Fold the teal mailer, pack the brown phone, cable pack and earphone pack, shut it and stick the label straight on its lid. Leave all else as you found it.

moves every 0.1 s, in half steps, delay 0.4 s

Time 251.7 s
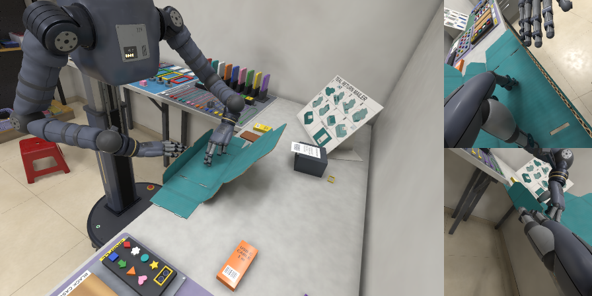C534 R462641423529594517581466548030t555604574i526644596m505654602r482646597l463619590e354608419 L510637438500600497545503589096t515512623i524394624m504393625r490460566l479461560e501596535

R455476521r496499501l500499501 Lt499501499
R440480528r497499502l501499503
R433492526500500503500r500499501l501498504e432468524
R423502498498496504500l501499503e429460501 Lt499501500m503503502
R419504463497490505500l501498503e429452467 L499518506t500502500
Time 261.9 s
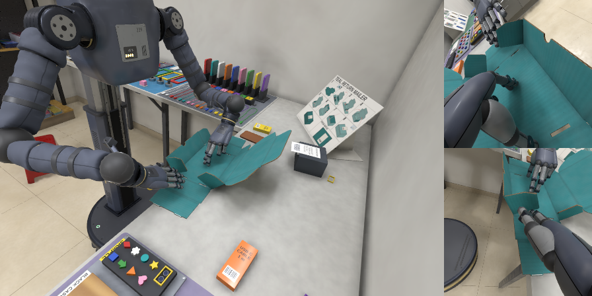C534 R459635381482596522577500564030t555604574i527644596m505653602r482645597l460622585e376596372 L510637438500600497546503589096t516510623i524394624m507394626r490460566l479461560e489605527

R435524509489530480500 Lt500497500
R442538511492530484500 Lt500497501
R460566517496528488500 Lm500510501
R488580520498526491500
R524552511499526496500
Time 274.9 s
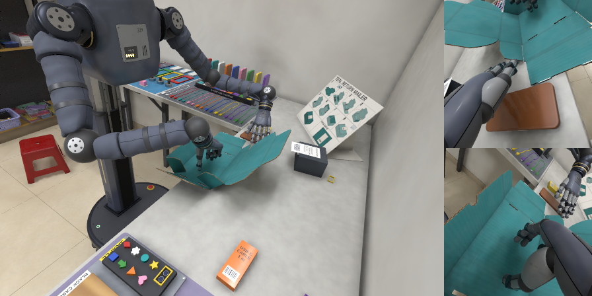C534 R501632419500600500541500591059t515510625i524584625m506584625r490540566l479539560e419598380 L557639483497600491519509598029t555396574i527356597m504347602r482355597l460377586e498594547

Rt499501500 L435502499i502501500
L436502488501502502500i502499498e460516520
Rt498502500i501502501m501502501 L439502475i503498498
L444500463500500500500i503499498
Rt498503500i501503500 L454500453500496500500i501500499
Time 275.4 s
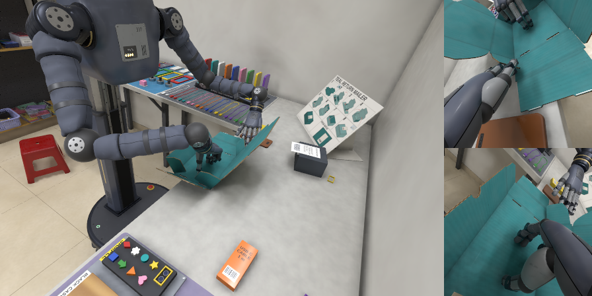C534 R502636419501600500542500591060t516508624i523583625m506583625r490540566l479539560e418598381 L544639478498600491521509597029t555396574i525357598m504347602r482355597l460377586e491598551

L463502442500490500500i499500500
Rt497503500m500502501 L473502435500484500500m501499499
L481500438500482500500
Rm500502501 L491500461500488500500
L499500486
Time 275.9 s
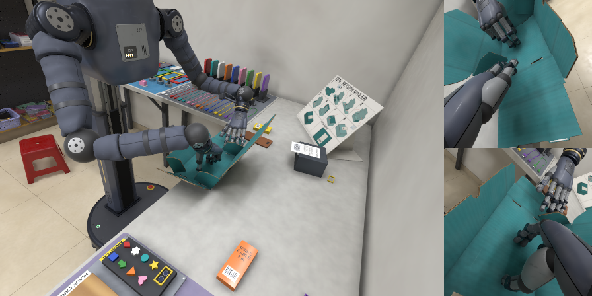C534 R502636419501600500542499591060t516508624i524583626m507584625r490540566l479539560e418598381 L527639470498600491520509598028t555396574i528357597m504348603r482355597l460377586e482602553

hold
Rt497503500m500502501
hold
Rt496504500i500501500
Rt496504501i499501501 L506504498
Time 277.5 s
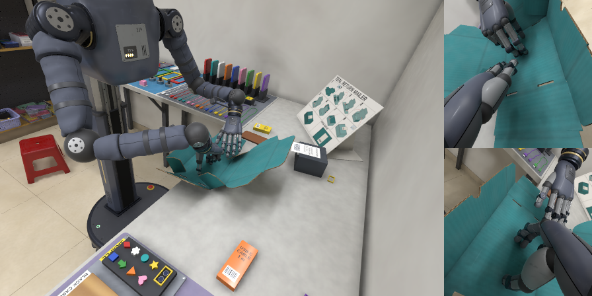C534 R502636419501600500542500591057t515510624i524585625m506579625r490540564l479539557e418598381 L522639459500600491509509599029t555396574i527356596m504346602r482355597l460377586e480606547

Ri500499500r500501499l500500499 L470494594508490509500e455466575
Rt500499500m500503500r500501501l500500501 L468494593509490511500r501500500e453462569
Rr500500502l500499502 L465492593507490512500
Rr500500503l500499503 L456494585507490512500
L437496569506490513500
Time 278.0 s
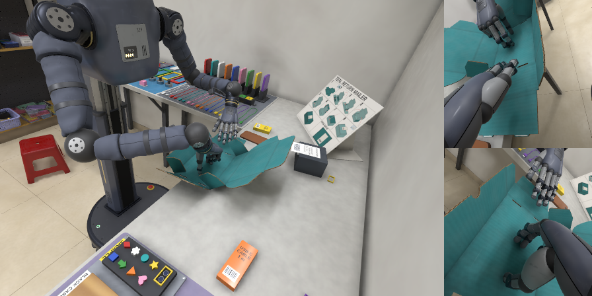C534 R502636419501600500542500591055t515512624i524584625m506581625r490540560l479540554e418599381 L517638483495600493506507600029t555396574i527356596m505346602r482355598l460377586e472600564

Rr500500502 L422498553503490513500
Rl501500501 L413498542501490514500e405472526
Rt500499501r500500501 L412500522503490513500
Rr500500501 L426500475502494509500
Ri500500501l500500501 L452500438501498507500
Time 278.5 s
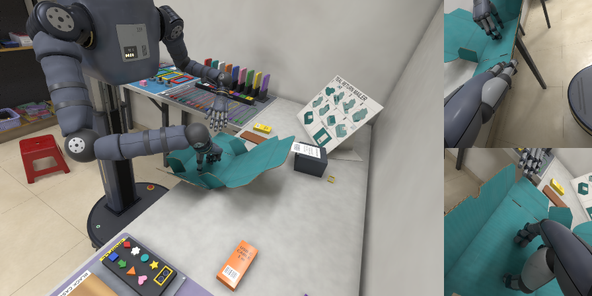C534 R502636419501600500541500591056t515512624i524584625m506582625r490541563l478539557e418598381 L503636507485599497496502600029t555396574i527356596m505346602r483355598l460377586e456589582

Rm500501500 L501498432500502510500
Rt500498500 L543498442501506514500
L566498454501508517500e602540461
Rr500500501 L572498459501508517500e599536453
L567496453501510514500r499499499e599530448
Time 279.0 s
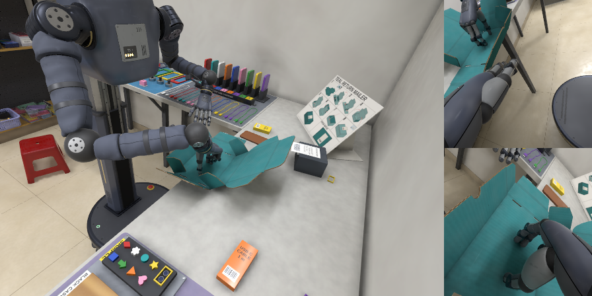C534 R502636419501600500542500591056t515512624i524584625m506583625r490541564l479539558e419598381 L483635503476597497490501600029t555396574i527356596m505346602r483355598l460377586e439586584

L557494443503514513500e596526437
Ri500501500 L539494430504520515500e588526424
L517496422504524515500m498497497
L489496424503526513500
L482498443502524506500
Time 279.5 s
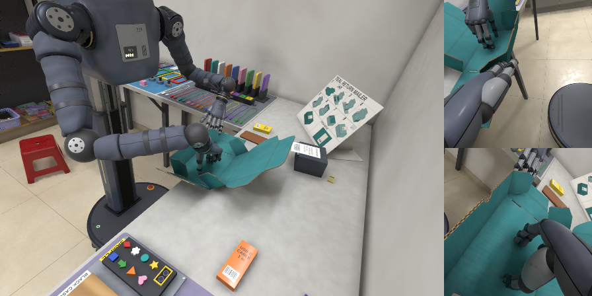C534 R502636419501600501541499591057t515511624i524583626m506584625r490541565l479539559e418599381 L499634490462592502500498600028t555396574i527356596m506348604r483355598l460377586e465596573

R496524495498502501500 L515502490498512494500m500501501
L548506533492500484500
L554508560491496479500i501500500
L550506565490496478500
L553496555484500480500
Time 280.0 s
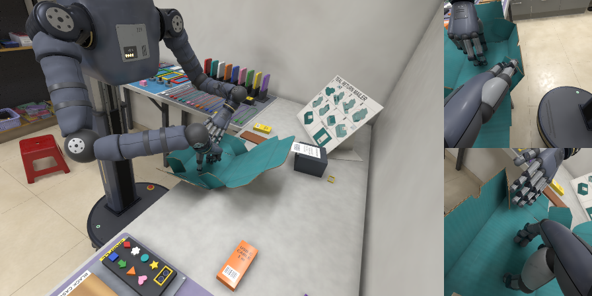C534 R502636419501600500542499591057t515512624i524584626m506584625r490541565l479539559e418598381 L500633474455588514522496598030t555396574i526356597m504346601r482355597l460377586e483602553

L556486540479502484500
R496524495 L559478522476504489500i499500500
L552478507477506493500
L531486500487504497500
hold
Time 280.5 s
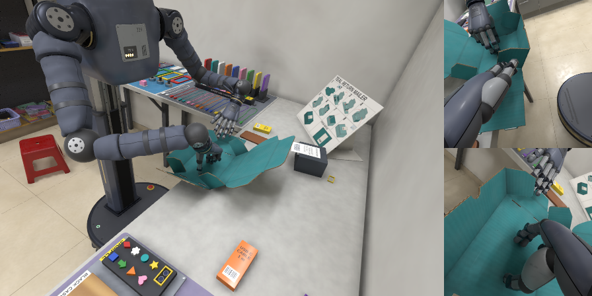C534 R502636419501600500542499591057t515512624i524583625m506584625r490541565l479539559e418599381 L515633488472596501520505598029t555396574i527356596m504347602r482355597l460377586e481596564

hold
hold
hold
hold
hold
hold
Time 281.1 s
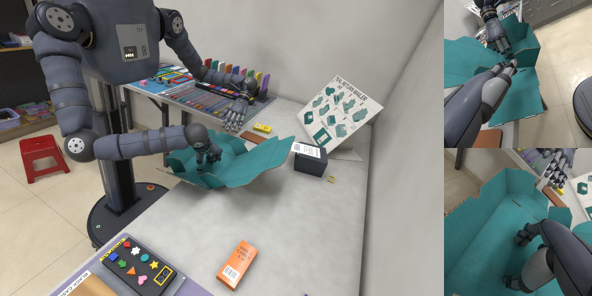C534 R502636419501600500542499591057t515512624i524583625m506584625r490541565l479539559e418599381 L523629490476597489523517596029t555396574i526356596m504347602r482355597l460377586e483595565

Lt501500500i500501501l499498497
Lt514512507i500507508m500503504r500504504
Lt523538524i499514514m501515512r501528519l501511509
Lt510567541i498529523m502531520r504579516l508550519
Lt472587543i498530519m502536517r507597477l517579496
Lt441581527m501530510r506570450l516567466
Lt453550509i499511505l518530458
Lt471525498m500508501r501503481
Ll500501493
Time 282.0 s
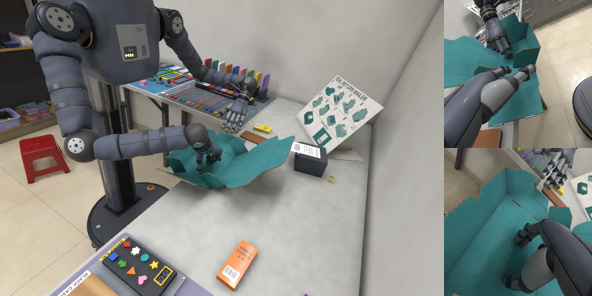C534 R502636419501600500542499591057t515512624i524583625m506584625r490541565l479539559e418599381 L523629490476597489523517596047t577430597i525371611m505363616r483390618l463394598e483595565

Lt493504499r500500497l501500497
hold
L504498492498496504500t498494501i500510501m500507500r500500499
L508486478494488515500t500487501i500515501m500512500
L514476466490480523500t500486501i500514500m500512500
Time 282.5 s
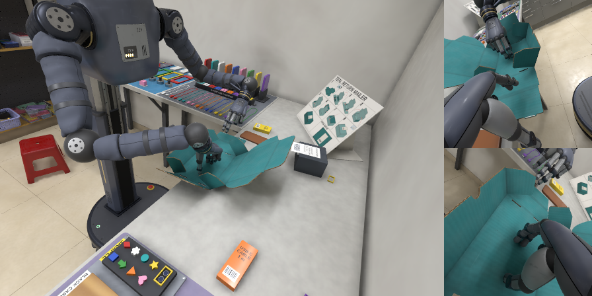C534 R502636419501600500542499591057t515512624i524583625m506584625r490541565l479539559e418599381 L523629490476597489523517596096t518511624i524394624m506394625r490460568l478461561e483595565

L514474460489478527500i500511500m500512500
L513474461490478529500i500512500m500512500
L514474463490478529500t500497498i500506500m500512500
L514474463490478526500t500491500i500505500m500506500e497518471
L511476463490478526500t500489500i500503500m500505500e493518472
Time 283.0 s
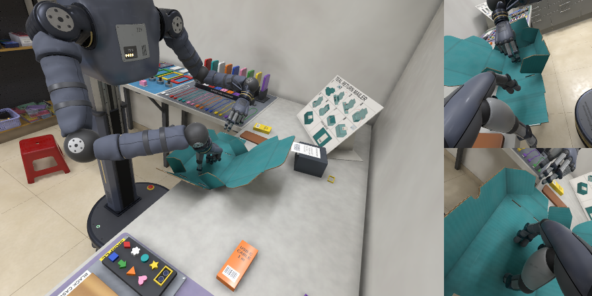C534 R502636419501600500542499591057t515512624i524583625m506584625r490541565l479539559e418599381 L524626486468593483513522597079t515501626i524409625m506405625r490460566l479461560e484596562

L511476463490478529500t500494500i500504500m500503499
L514476463490476529500t500501500i500501500m500502500
L511478463490476526500t500498500i500502500m500502500
L509482464490478526500t501486498i500507499m500507499r500500498l500500498
L509486467489478527500t500499500i500501500m500501500r500499500l499500500
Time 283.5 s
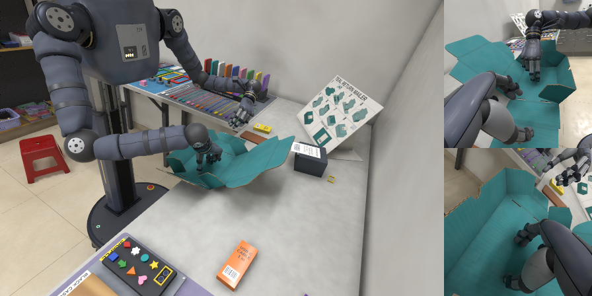C534 R502636419501600500542499591057t515512624i524583625m506584625r490541565l479539559e418599381 L526618475450580466485531594055t515489625i523420625m506419626r490460566l479461560e484600554

L508492468489478527500t500501500i500498500r500500501l500500501
L504496471489478527500r500500501
L502500470490478526500l501500500
L502504470491478528500
L503506472490478529500
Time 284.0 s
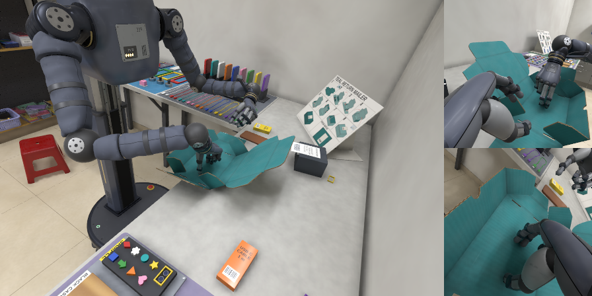C534 R502636419501600500542499591057t515512624i524583625m506584625r490541565l479539559e418599381 L528611465441561447457532584039t516480624i523426625m506425625r490460565l479461559e481604549

L500510474489478527500
L498514476490476526500
L500514474491476528500
L499512473489478527500
L497514474489478527500
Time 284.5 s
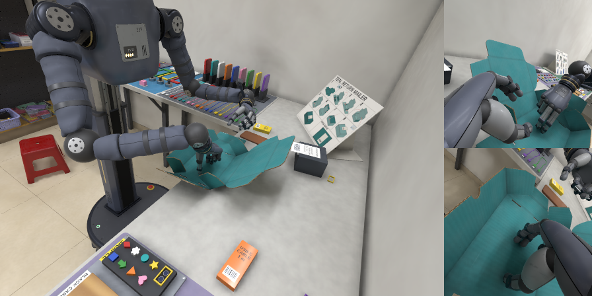C534 R502636419501600500542499591057t515512624i524583625m506584625r490541565l479539559e418599381 L528609456441539429433525570047t515485624i524422625m506422625r490460566l479461559e473609544

L497516474491478528500
L498512478492482522500e469506494
L500506487494490512500
hold
hold
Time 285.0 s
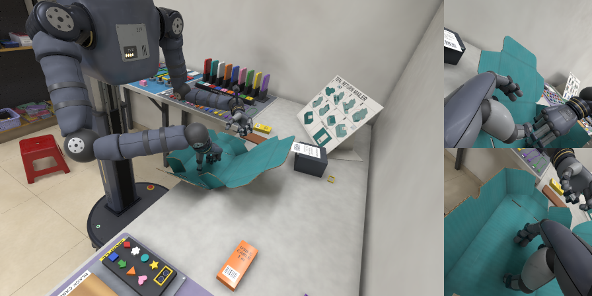C534 R502636419501600500542499591057t515512624i524583625m506584625r490541565l479539559e418599381 L527612449451516414415510551047t515485624i524422625m506422625r490460566l479461559e460614539

L506520498
L509534495
L506528495e504500499
L499518498e502498512
L485510507
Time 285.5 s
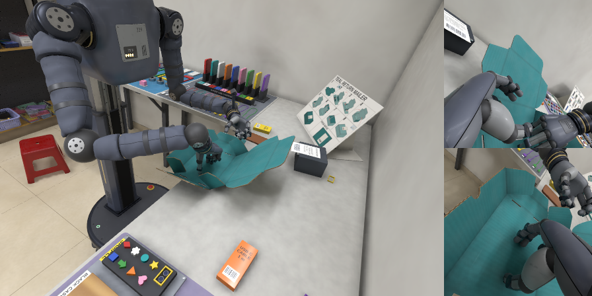C534 R502636419501600500542499591057t515512624i524583625m506584625r490541565l479539559e418599381 L527613446457508410410503543047t515485624i524422625m506422625r490460566l479461559e456614538

L472504510
L468504511503500503500
L469504510505500509500
L469506510506500513500
L472510510507500518500
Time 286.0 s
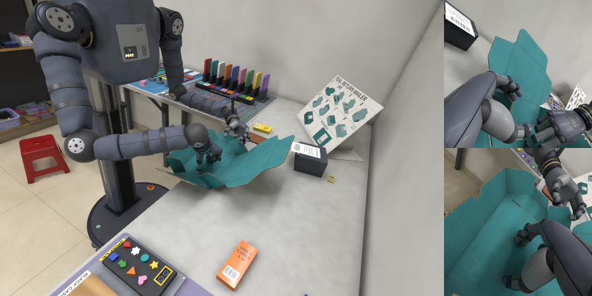C534 R502636419501600500542499591057t515511624i524583625m506584625r490541565l479539559e418599381 L526618446457508410410503543048t515485624i523422625m506421625r490460566l479461559e456614538

L479514506511502527500
L490518503514502530500
L498516501509500521500
hold
L506512498504500505500m498494501
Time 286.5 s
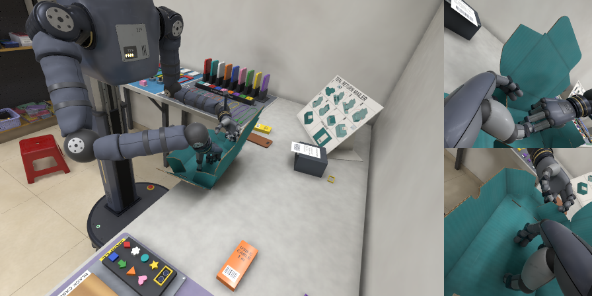C534 R502636419501600500542499591057t515512624i524583625m506584625r490541565l479539559e418599381 L517619450457508410410494543048t515485624i523422625m507422625r490460566l479461559e448613545

hold
Lm497492501
R496516495 Lm497491501
R496478495
R496432498 L504512499m496490501
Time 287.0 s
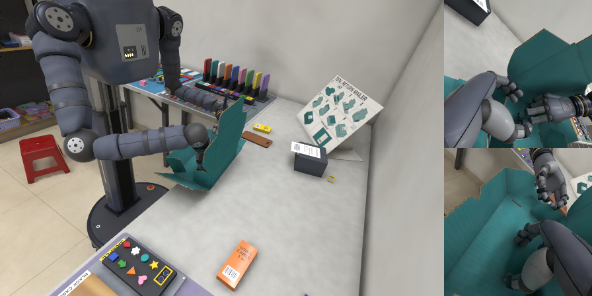C534 R502636419501600500542499591057t514512624i523583625m506584625r490541565l479539559e418599381 L515619451456507411412480542045t515485624i523422625m508427625r490460566l479461559e449612549

R490404510503506497500t500497501i500502500m500502501 Lm496489501
R477414526507512492500t500494501i500506500m500506501l500500501 Lm495489501
R460448543511520488500t500492500i500508500m500508500r500500501e449524508 Lm495489501
R449482554514528486500 Lm495489501
R444500558516530485500 Lm495489501
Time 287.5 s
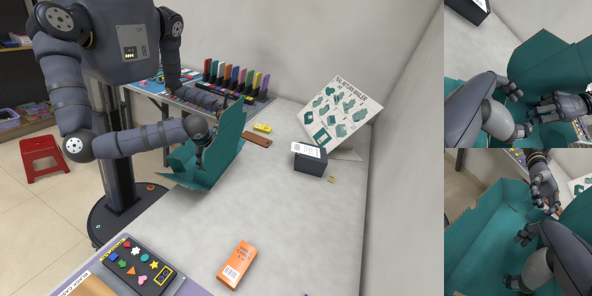C534 R501626419501600500543499590059t515510624i524584626m506584625r490541565l479539559e419597379 L515619450456508411412480542046t515485624i523422625m508425625r490460566l479461559e449612549

R443504559516530485500 Lm495488501
R444504561516530485500
R445504563515530483500t500499500e395534564
R447504561515530483500e387528579 Lm495488500
R448506560515530483500
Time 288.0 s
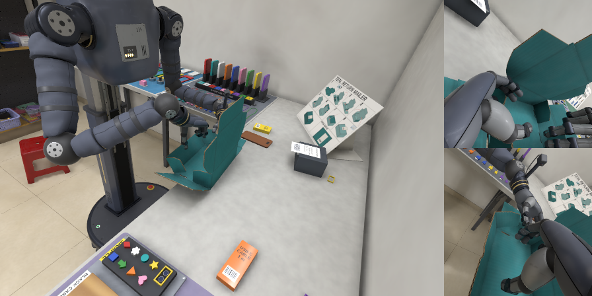C534 R488617433515598510561483577075t515502624i524592626m506592625r490541566l479539560e403604382 L515619451456508411412480542047t515485624i523422625m507423625r490460566l479461559e449611549

R459520554515530483500
R474534547516530485500
R492554538516530485500
R507570531513530484500
R519578520511526486500 Lm495490501
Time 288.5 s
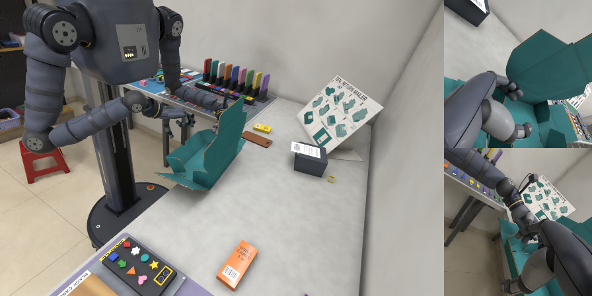C534 R473617451536592516576461553076t515501624i524592626m506592625r490541566l479539560e373611401 L515619451456508411412481542048t515485624i523422625m506422625r490460566l479461559e449611549

R530572512510522487500
R531536500507512492500
R526496491503504497500
R527480486 Lm495491500
R530480486
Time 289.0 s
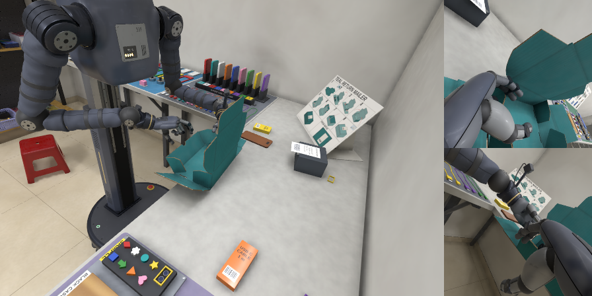C534 R474634460553583516579445525076t515501624i524592626m506592625r490541566l479539560e353607425 L515619451456508411412481542048t515485624i523422625m506421625r490460566l479461559e449612549

R533486486m500501500 Lm495492500
R531490488
R521494491 L504520499499500496500
L503522500494500487500
Rm500502500 L501522502492500484500m495493501
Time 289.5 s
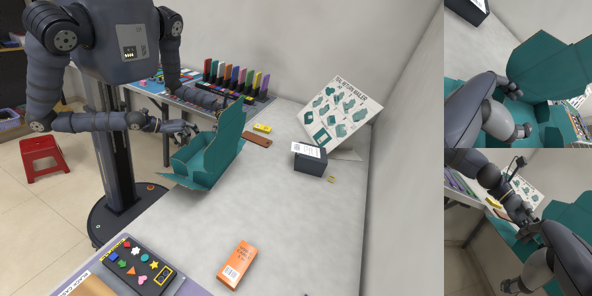C534 R481632458556582515579442521076t515501624i524592626m506591625r490541566l479539560e357609428 L515619451456508411411481542048t515485624i523422625m506420625r490460566l479461559e449612549

L500522500493500482500
L500522497491500476500e494504487
L499522496490500475500m495496500e503502495
L497518490493500485500m496498500e507500499
Rm500499500 L495516484t496500500m497499500e507500502
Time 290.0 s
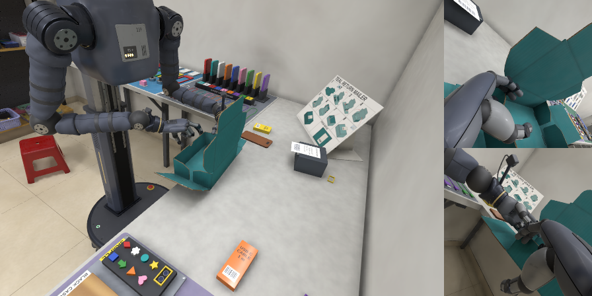C534 R484631456556582515579442521076t515501624i524592626m506592625r490541566l479539560e361611427 L514620451457508410410496543049t515485624i523422625m506419626r490460566l479461559e446613546

Rm500499500 L496514485t494502500m497500500e504500502
L498514494t493503500m498501500
Lt492503499m498502499
Lt491503499m498503499
Lt490503499m499503499
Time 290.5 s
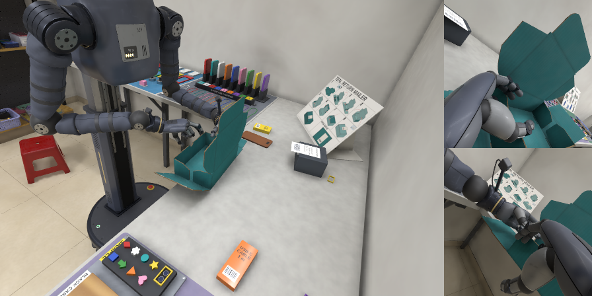C534 R484631456556582515579442521077t515501624i524592626m506593625r490541566l479539560e361611427 L513622448458508410411513543048t520483624i523422625m504417626r490460566l479461559e446613544

Lt490504500
R503502497 Lt489504500m499502500
Lm500502500
Lt489505499m500502500
Lt489505499m500502500
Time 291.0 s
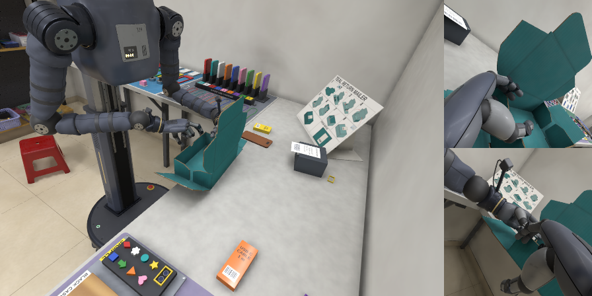C534 R484631456556582515579442521076t515501624i524592626m506592625r490541566l479539560e361611427 L513622448458508410410512543047t519483624i523422625m504419625r490460566l479461559e447613545

Lt489505499
Lt489505499m499502500
hold
R481496505t500491500i500509500m500509500
R443484515498498501500t500489499m500511500
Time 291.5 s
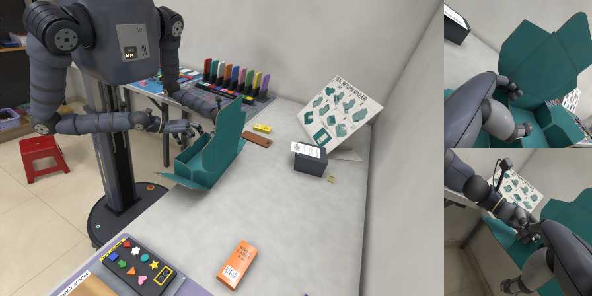C534 R484632456556582515579442521076t515501624i524592626m506592625r490541566l479539560e361611427 L513622448458508410410512543047t516484625i523422625m506421625r490460566l479461559e447613545

R428478497495492504500 Lt490505498
R441484453493486511500i500503499m500504500 Lt490506498m498500500
R457490419491480515500e490480367 Lt490511498i500496500m498495501
R467490406489478514500e502466347 L502516496500500500500t491511499m498494501
R467490406489478514500i500501500e508446339 L503514497t491511499m498494501
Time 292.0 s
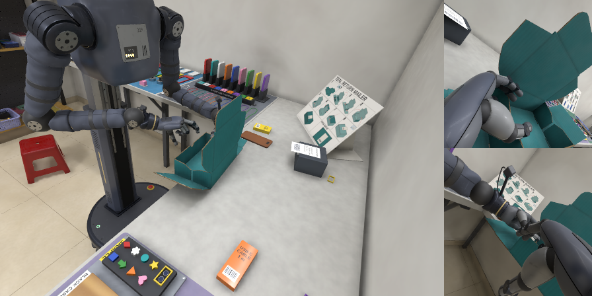C534 R476629458555582515579443523094t515492624i524601626m506601625r490541566l479539560e355609428 L513622448458508410410512543046t515484625i523422625m507423625r490460566l479461559e447613545

R467490408489478514500e511426342 L503514500499500498500t491509499m498495500
R465490410489478514500e512406353 L503514503
R467492408489478514500e514386365 L504514502500500497500m497498499
R467492408490478516500e516374384 Lt492506498
R467494408490478516500
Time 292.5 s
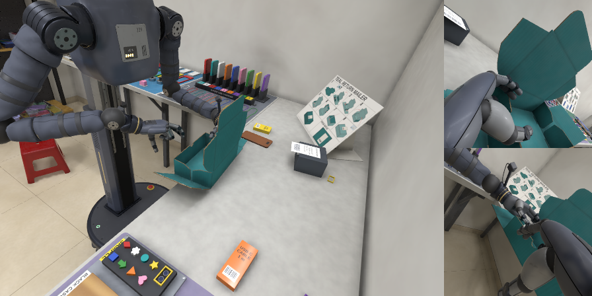C534 R463626436541590516579456543096t515490623i524604625m506604625r490541566l479539560e351599393 L513621447458508410411513543056t514489624i524418625m507418626r490460566l479461559e447613544

R465494410490478516500 Lt495503499m499499500
R465492410489480514500 Lt499495500i500503500m500503500r500500499l500500499
R465490410489480514500 Lt500489500i500506500m500506500r500500497l500500498
R464490411490478516500 Lt499485499i500507500m499509499l501500497
R465490412490478516500 Lt497492499i500503500m499506499r500500497
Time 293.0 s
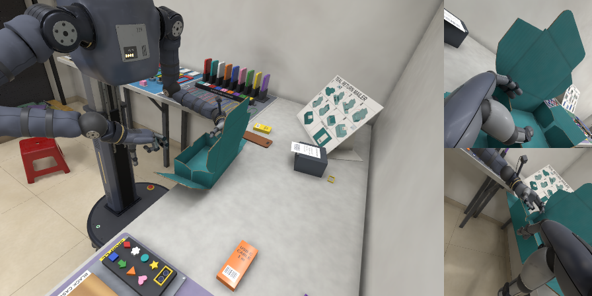C534 R452624410525596513572473563096t515490623i524603625m506604625r490541566l479539560e354568359 L514621447458509410411515543058t515490624i524418625m506416625r490460566l479461559e447613544

R467490411489478514500 L499506498t496500500i500499500m499502500r500500497l501499497
R478494410492478512500 Lt496505500i500497500m500499500r500500497
R499500410498478510500 Lt496507500i500496500m500498500r500500497l500500498
R533506419502482506500 Lt496507500r500499499l500499499
R566512439509488498500 Li500498500
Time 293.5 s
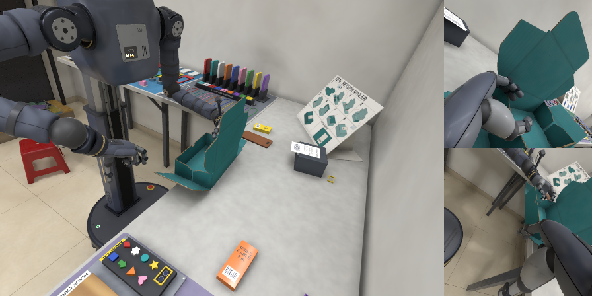C534 R441621385509599506561490579096t515490623i524603625m506604625r490541566l479539560e353546352 L514622448458509410411515543038t520477624i524424625m507422624r490460563l479461556e447613544

R586516453513492494500 Lt496506500m499499500r500499502l500500502
R592518461515494493500 Li500499500
R593518463515494493500 Li500499500r500500503l500501503
R592518461514494491500 Lt496505500
R571512470511496494500 Li500499500
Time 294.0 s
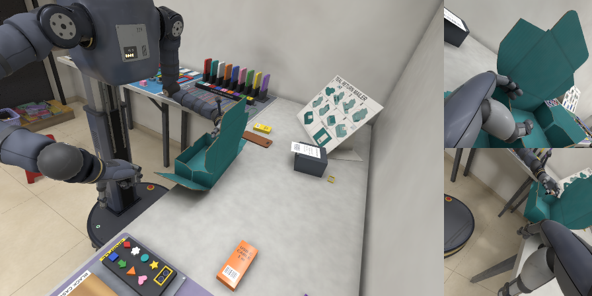C534 R448622364505599509547489587096t515490623i524603625m506604625r490541566l479539560e360559352 L514622448458509410411515543046t519482624i524420625m507420624r490459560l479459554e447613544

R534506488 Lr500500501l500500501
hold
hold
Lm499499501r500500501
hold
